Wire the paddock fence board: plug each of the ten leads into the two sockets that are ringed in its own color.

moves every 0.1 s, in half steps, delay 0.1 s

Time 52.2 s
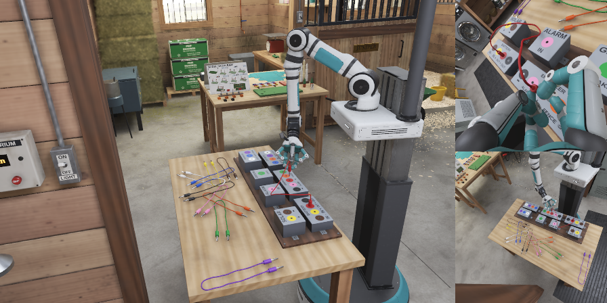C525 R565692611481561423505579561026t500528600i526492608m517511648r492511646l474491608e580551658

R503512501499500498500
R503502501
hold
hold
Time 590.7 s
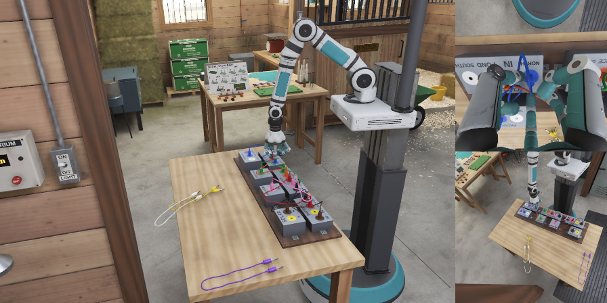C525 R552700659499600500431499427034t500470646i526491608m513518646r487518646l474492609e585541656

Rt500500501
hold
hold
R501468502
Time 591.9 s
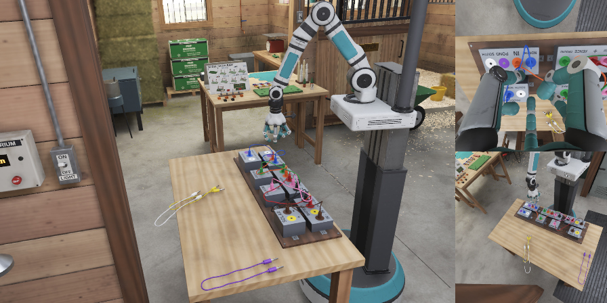C525 R553675659499600500431499427045t500470647i526491608m518524646r482525647l474492609e603524654

hold
Rt500499500i500500501m500501500l500500501
Rt500491503i506498513m505507503r495507503l494498513
Rt500472506i531490533m516523506r484522506l468490533
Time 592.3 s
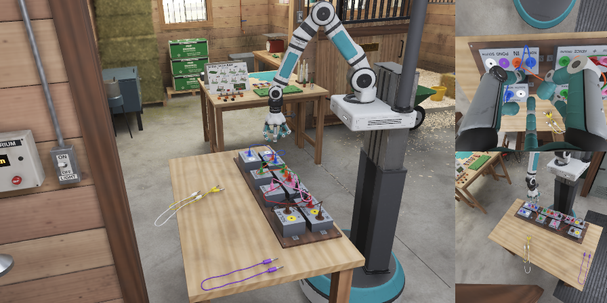C525 R552675659499600500431499427045t500469647i526491609m518525646r482525647l474492609e603524654

Rt500455503i565479531m527536503r475535503l438480532
Rt500454498i576476511m528538498r472538498l427476512
Rt500466494i560481491m522530494r478530494l442481492
Rt500482495i531490485m512517495l467489484
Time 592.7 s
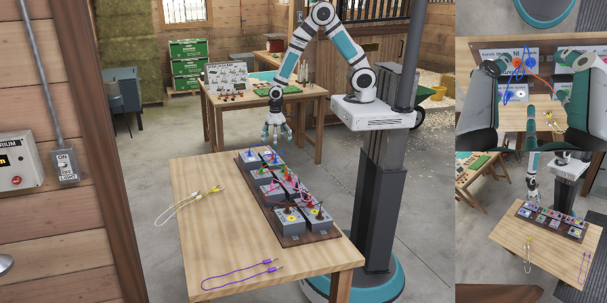C525 R552675659499600500431499427124t500428651i581474645m541556651r460555652l420474645e603524654

hold
Ri504498496r498503499
Ri502499498
hold
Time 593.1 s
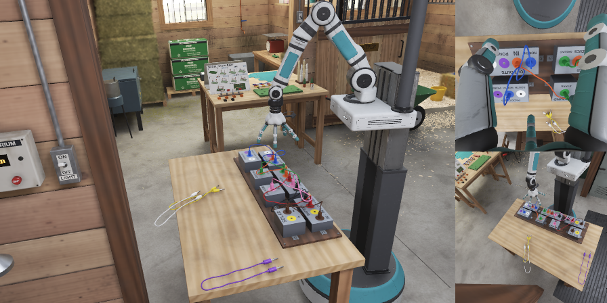C525 R552675659499600500431499427158t500410647i612464630m552572647r447572647l388464630e603524654

R503496501
R503482501
R503470501
R503478501
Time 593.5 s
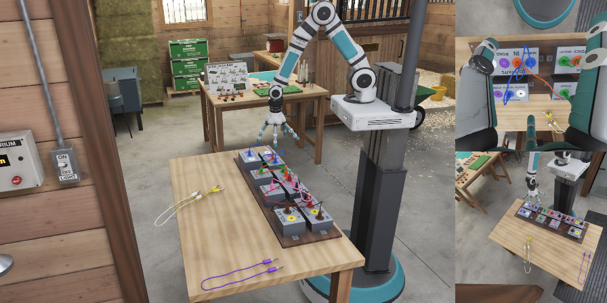C525 R552673659499600500431499427158t500410646i613463629m553572647r447573647l388464630e606522654

R503492501
hold
hold
hold
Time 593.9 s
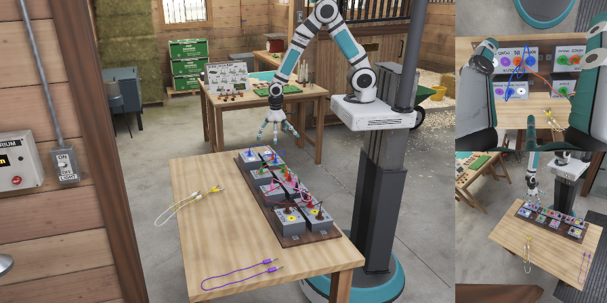C525 R552671659499600500431499427158t500410646i613463629m553572647r447573647l388464629e606522654

B506501500
B515503500
B526505500
B535507499
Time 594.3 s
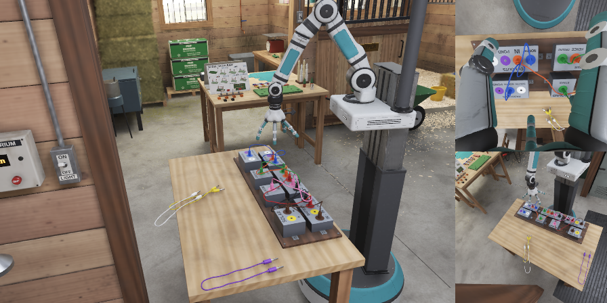C525 R551671659499600500431499427158t500410646i613463629m553572647r447573647l388464629e604522653

B541508499
B544509500
B543509500
B540508500
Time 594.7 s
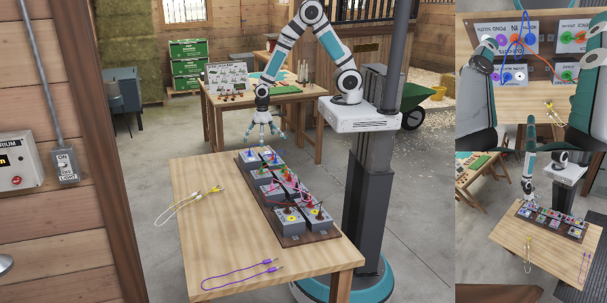C525 R533671655499600500431499427158t500410646i613463629m553572647r447573647l388464629e587522649

B534506500
B526505500
B516503499
B506501499
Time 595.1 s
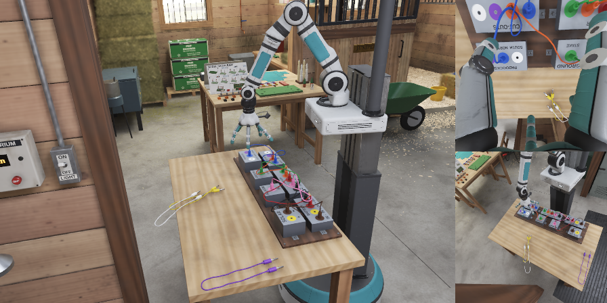C525 R516671652500600500431500427158t500410646i613463629m553572647r447573647l388464629e570522646

hold
hold
hold
hold
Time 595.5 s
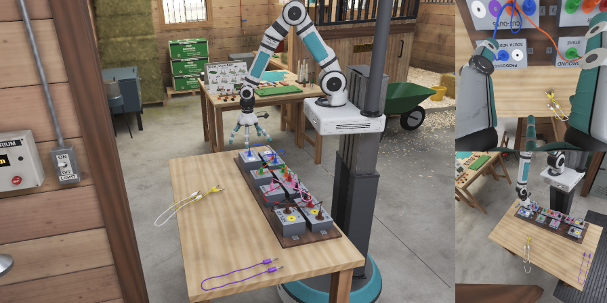C525 R517671652499600500431499427158t500410646i613463629m553572647r447573647l388464629e570522646

hold
hold
hold
hold
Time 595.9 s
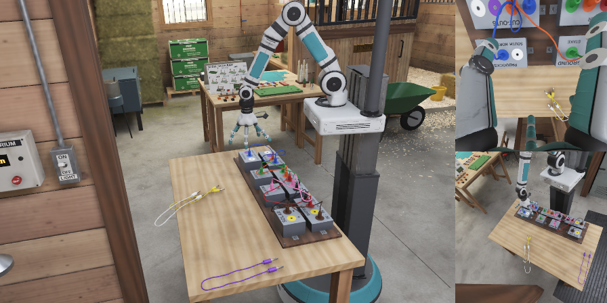C525 R516671652500600500431500427158t500410646i613463629m553572647r447573647l388464629e570522646

hold
R479478487500516500500t500503500m499498500r501498500
R457462471500532500500t500506500m497495500r503495500
R444468461500538500500t500509500m495493500r505493500
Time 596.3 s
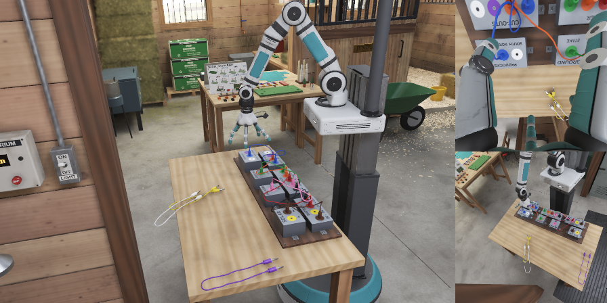C525 R514670651499600500428499431158t500410646i613463629m552572647r447572647l388464629e570522645

R436484458500538500500t500510500m494492500r506492500
R431496456500538500500t500510500m493491500r506492500
R433502455498538501500t500508500m493491500r507491500
R433506457498538501500t500506500m493491500r507491500
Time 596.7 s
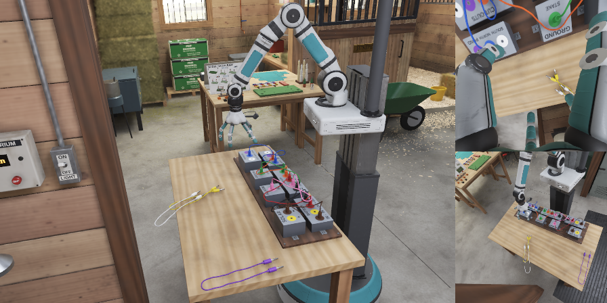C525 R498666640500600501409500458136t500424647i613463629m544561647r455562647l388464629e563526640

R433510457498536501500t500505500m493491500r507491500
R433514457498536501500t500506500m493491500r506491500
R435516456500538500500t500507500m493491500r506491500
R436518458501538502500t500508500m493490500r507491500
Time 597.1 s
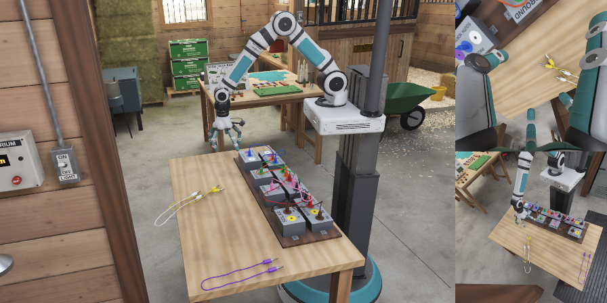C525 R483668630500600500401500485114t500431647i613463629m536550647r463551647l388464629e554535635

R436520458499538503500t500508500m493490500r507491500
R437524460498538501500t500508500m493490500r507491500
R437528460498536501500t500508500m493490500r507491500
R438530462499536503500t500508500m493490500r507490500
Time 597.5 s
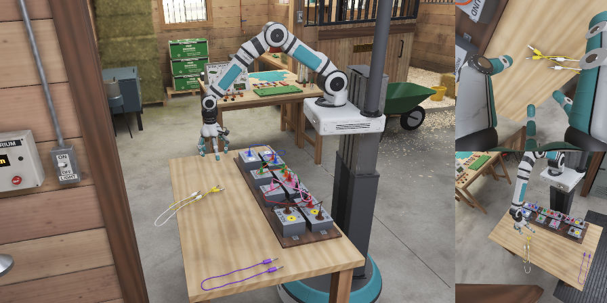C525 R468674620501600500401501514090t500441647i613463629m528539647r470541647l388464629e544546630

R439534461501538502500t500509500m493490500r507490500
R442538462500538500500t500510500m493490500r507490500
R444542466498538501500t500511500m493490500r507490500
R446548467499536503500t500512500m497495500r507490500
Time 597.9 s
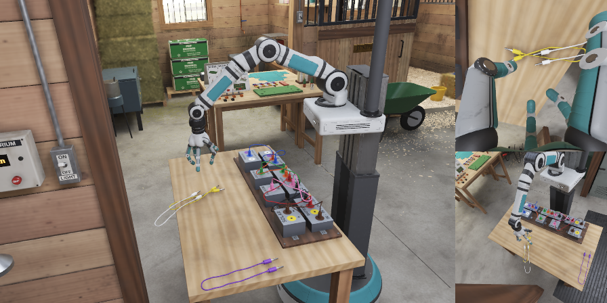C525 R456681612501600501408501538067t500450647i613463629m521529647r477531647l388464629e538558627

R452554469499536503500t500512500m497495500r504495500
R458562474499538503500t500512500m497497500r503496500
R466566478501538502500t500511500
R478566485500534500500t500504498m497496498r503496498
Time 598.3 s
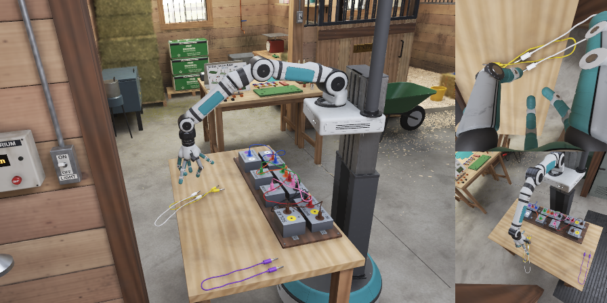C525 R444695605500600500425500566043t500467647i613463629m516522647r484523647l388464629e530584622

R488560492498530501500t500513494i496501504m492489494r508488494l503501502
R496536500499518503500t500502500i501500500m500499500r500499500l500500499
R501510502t500503499i499500501m499498499r502498499l501500500
Rt500510496i498501502m496494496r505494496l503501503
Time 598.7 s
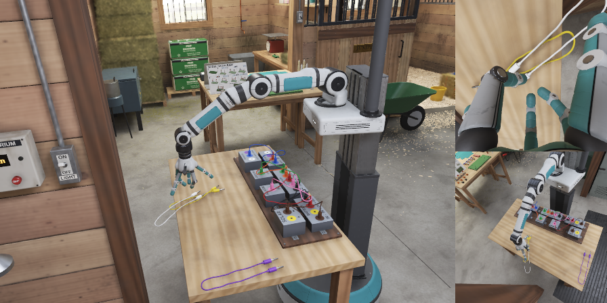C525 R441706603501600500438500578026t500476643i611463630m511516644r488515644l390464631e529594622

Rt500499502i501500499m503504502r498504502l498499499
Rt500500501i501500499m500500501r500501500l499500500
Rt500493504i503499497m505507503r495507503l498499498
Rm503504502l499500499
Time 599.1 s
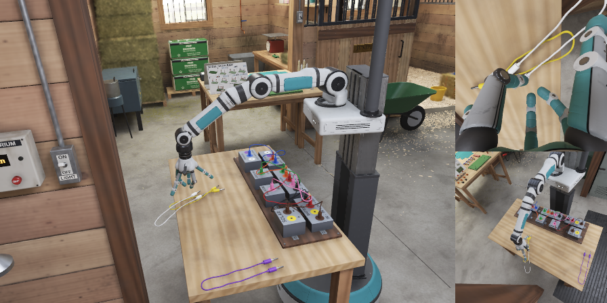C525 R441706603500600500438500578028t500477645i610464632m513517645r488517645l388464630e529594622

hold
Rl497499497
Rr499501501l497499497
hold
hold
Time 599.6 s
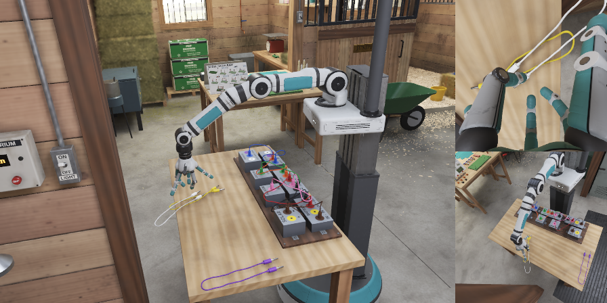C525 R441706603500600500438500578036t500474646i611464631m515521647r485521647l388464630e529594622

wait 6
R503496503
hold
hold
hold
R503530503
R503562501500502500500
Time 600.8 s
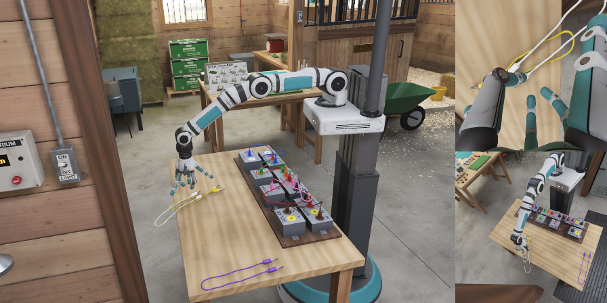C525 R441706603500600500438500578036t500474646i611464631m515521647r485521647l388464630e529594622

R503564503
R501544502
R503528503
R505518502
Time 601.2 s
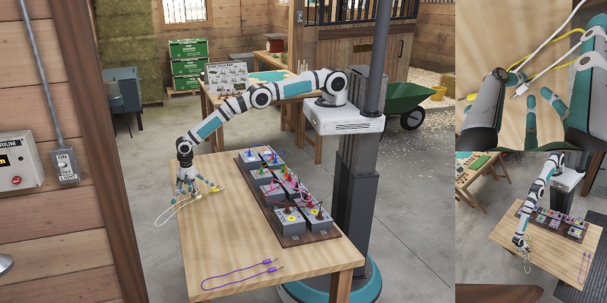C525 R441719603500600500438500579036t500474646i611464631m515521647r485521647l388464630e530609622

R508506508
R512500512
R513496516
R515498515
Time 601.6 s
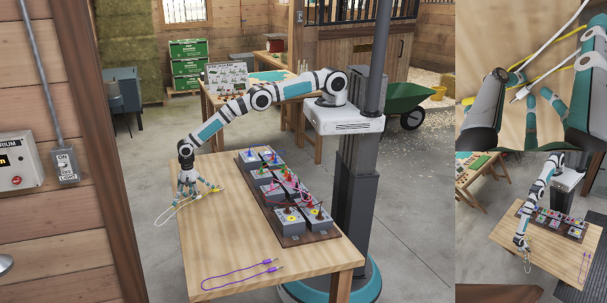C525 R442721604500600500438500579036t500474646i611464631m515521647r485521647l388464630e529607622

R515498515
R515498515
hold
R504500505
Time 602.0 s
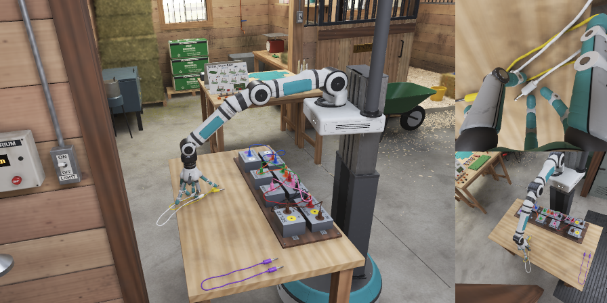C525 R445721607500600500438500579036t500474646i611464631m515521647r485521647l388464630e529601623

hold
hold
hold
hold
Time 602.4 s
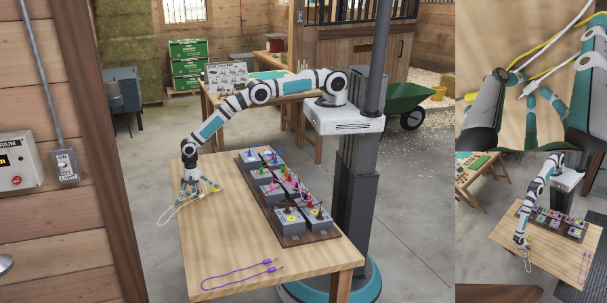C525 R445721607500600500438500579036t500474646i611464631m515521647r485521647l388464630e529601624

Rt500503500m497497500r502497500l499500499
Rt500505500m497496500r503496500
Rm497495500r503495500
Rt500505500m497495499r503495499
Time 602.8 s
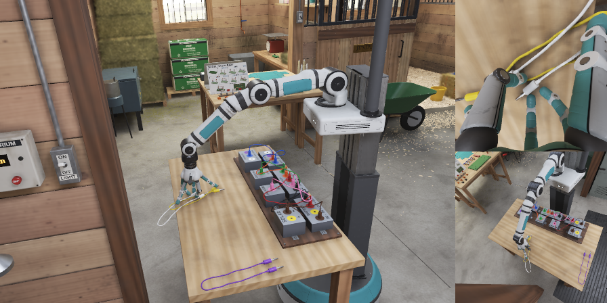C525 R445721607500600500438500579032t500476646i611464631m514519647r486520647l389464631e529601624

Rt500505500m497495499r503495499l498499498
Rm496496500r503496500
Rt500505500m497496500r503496500
Rt500505500m497496500r503496500
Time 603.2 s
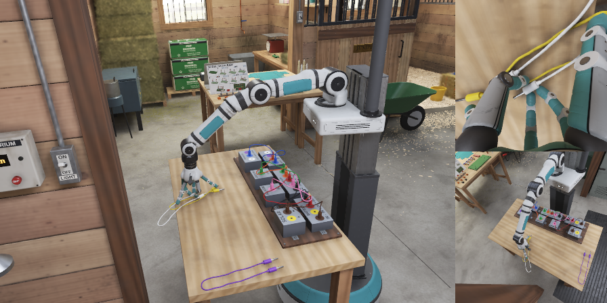C525 R445721607500600500438500579020t500482647i611464631m510514647r489515646l389464631e529601624

Rt500505500m500500499r503496500
Rt500501500r502498500
Rt500514492i500501500m492489493r508490493l501500501
Rt500526482i497501502m485479485r514481484l503501503
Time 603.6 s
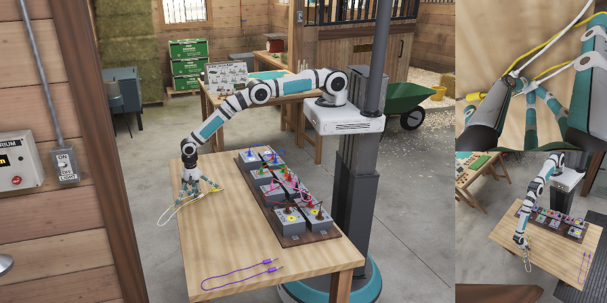C525 R445721607500600500438500579015t500484648i611464631m509513647r491512648l388464630e529601624

Rt500534472i494502505m481473477r518474476l506502506
Rt500533473i494502505m483475479r517476478l508503506
Ri496501503l507502506
Rt500532474i497501502l506502505
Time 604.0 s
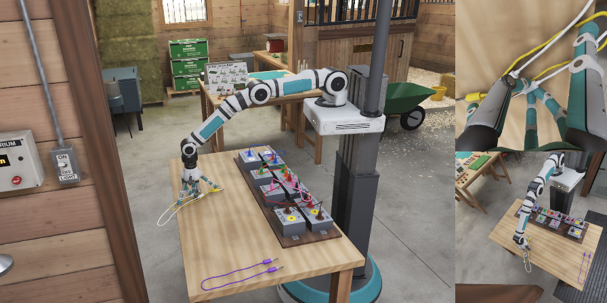C525 R445721607500600500438500579009t500487646i602467638m505510645r494510645l395466636e529601624

Rl506502504
Rl504501503
hold
Ri503499498l504501502
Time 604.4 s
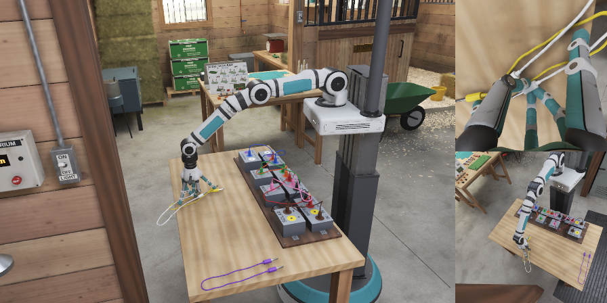C525 R445721607500600500438500579009t500487646i597469642m505510645r494510645l400467639e529601624

Ri503499498l501501501
hold
R503494501l503501502
R503478501l501500501
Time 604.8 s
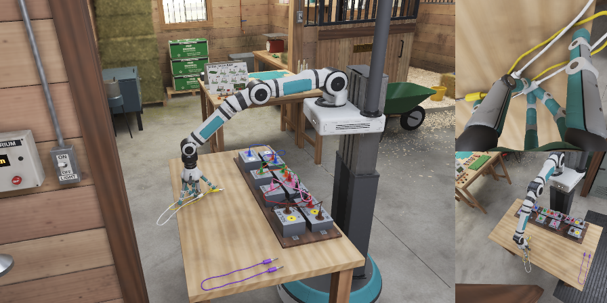C525 R445721607500600500438500579009t500487646i598468641m505510645r494510645l400468640e529601624

R503458501
R503434501498498501500
R504414500498494501500
R507400495499486503500
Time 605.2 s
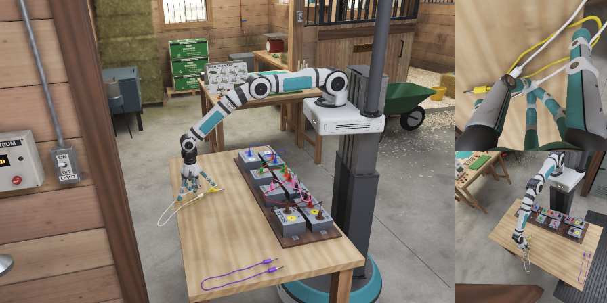C525 R445713607500600500438500578009t500487646i598468641m505510645r494510645l401468641e529593624

R512394488500480504500
R519394479500478504500
R523396473500476504500
R526398469500474504500
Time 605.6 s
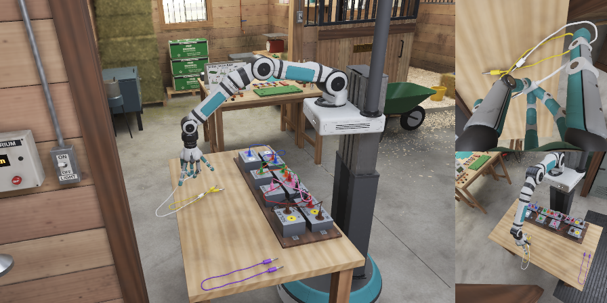C525 R447691604496600499428498569009t500487646i598468641m505510645r494510645l401468641e533571623

R529400466501474506500
R532402462499474507500
R531404460499474507500
R532404462500474509500
